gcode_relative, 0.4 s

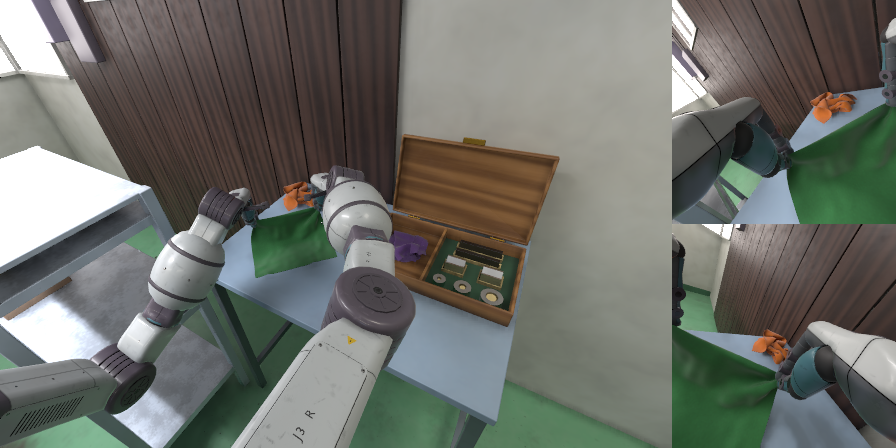R 979 234 962, 12 30 -95, 65 70 31, 0, tips 20 51 153, 29 61 154, 4 59 154. L 814 383 967, 29 15 -95, -64 -70 -31, 0, tips 20 -46 154, 31 -61 154, 4 -58 153. Base. Camera 289 -304 1554, 65 45 -61, 52 -85 -8

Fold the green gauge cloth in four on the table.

T1 G91 G1 X-24.6 Y-22.4 Z-12.6 A-1.8 B1.5 C0.0 S0.0
T2 G91 G1 X-23.5 Y-22.8 Z-13.4 A-1.7 B1.7 C0.0 S0.2
